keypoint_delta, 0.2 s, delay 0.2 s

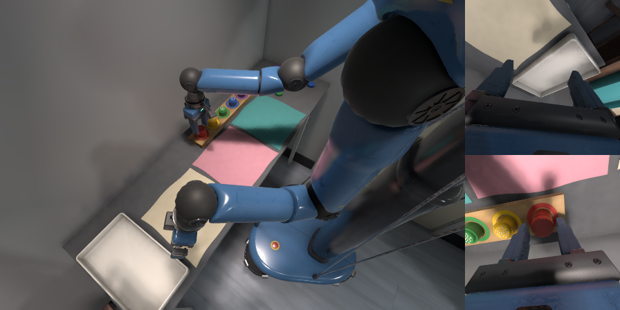R -135 674 597, 0 100 0, -58 0 -82, 47. L -140 590 155, -32 95 0, -2 0 -100, 94. Base. Camera 748, -1 83 56, 100 1 0

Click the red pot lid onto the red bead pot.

R501496500480501473519501529 L500500500 B500500500
